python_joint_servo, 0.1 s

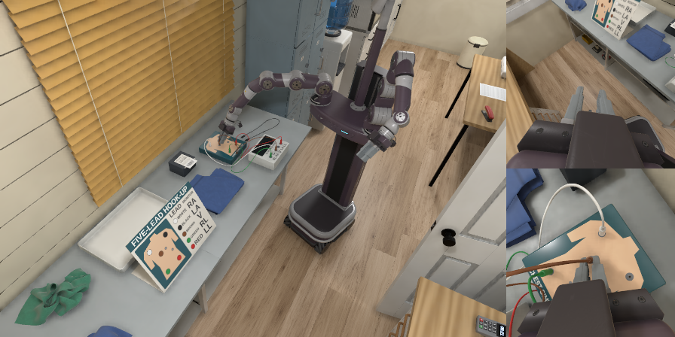R joints 42 83 -3 66 -116 -21 81, 545 -531 854, 51 -2 -86, -3 -100 1, 11. L joints 40 0 3 126 65 41 -122, 429 326 1255, 70 -18 -69, -45 -86 -23, 28. Torso joints 813. Base. Camera 1555 780 2253, -50 -50 -70, -73 68 4
right.servo_j([0.739, 1.443, -0.053, 1.153, -2.020, -0.372, 1.416])
right.gripper.move(0.011)
left.servo_j([0.698, 0.002, 0.047, 2.196, 1.140, 0.708, -2.121])
left.gripper.move(0.028)
torso.move(0.813)
base.move(0.000, 0.000, 0.000)

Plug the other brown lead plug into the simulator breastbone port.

right.servo_j([0.738, 1.469, -0.057, 1.131, -2.036, -0.371, 1.431])
right.gripper.move(0.000)
left.servo_j([0.694, 0.003, 0.047, 2.195, 1.138, 0.705, -2.116])
